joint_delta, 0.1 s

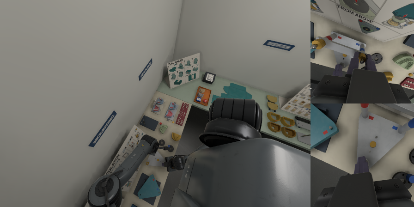R joints -30 22 -53 91 22 -30 2, 108 -61 42, 34 23 -91, 57 -82 0, 0. L joints 58 -20 -130 68 -53 -18 -166, 233 -120 112, -1 -1 -100, 20 -98 1, 21. Torso joints 744. Base. Camera 188 -59 1018, 21 -43 -88, -90 -43 0

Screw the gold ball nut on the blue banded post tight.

R502498500494497502502501 L501500499502501500496511 B500500500
